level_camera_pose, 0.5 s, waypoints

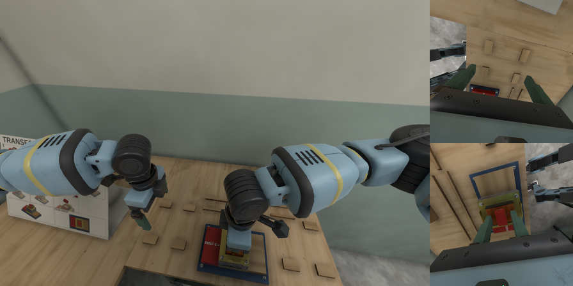R 57 461 168, 1 100 0, -16 0 -99, 40. L -175 430 243, 0 100 0, 15 0 99, 106. Head 0 38. Camera 562, 0 62 79, 100 0 0
R514615292501600500484500401040 L456608311500600500515500599106 E500500

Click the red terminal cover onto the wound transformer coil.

R518611291501600500484500401040
